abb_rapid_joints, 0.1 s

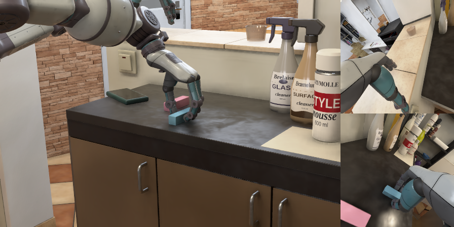R joints -11 139 49 107 81 -80 104, 785 -266 1005, 0 0 -100, 71 -71 0, 33, tips 22 31 153, 30 85 154, 6 84 154. L joints 140 50 -68 102 77 -97 48, 758 233 1196, 0 0 -100, -100 0 0, 119, tips 22 14 152, 30 -130 154, 6 -130 154. Torso joints 287. Camera 593 -1562 1385, 12 95 -28, 99 -13 -4
T_ROB_R: MoveAbsJ [-11.1,138.6,49.3,106.9,80.6,-80.2,103.8], vmax, fine, tool0;
T_ROB_R: g_MoveTo 32.7;
T_ROB_R: Set_thumb [21.6,31.3,152.9];
T_ROB_R: Set_index [29.5,84.7,154.4];
T_ROB_R: Set_middle [6.0,84.2,154.3];
T_ROB_L: MoveAbsJ [140.2,50.2,-67.9,102.0,76.9,-97.1,48.2], vmax, fine, tool0;
T_ROB_L: g_MoveTo 119.0;
T_ROB_L: Set_thumb [21.5,13.6,151.9];
T_ROB_L: Set_index [29.9,-129.6,153.6];
T_ROB_L: Set_middle [5.8,-130.1,154.5];
Set_torso [286.9];

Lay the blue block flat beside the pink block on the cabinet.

T_ROB_R: g_MoveTo 14.8;
T_ROB_R: Set_thumb [21.6,41.3,152.9];
T_ROB_R: Set_index [29.5,74.6,154.4];
T_ROB_R: Set_middle [6.0,74.2,154.3];
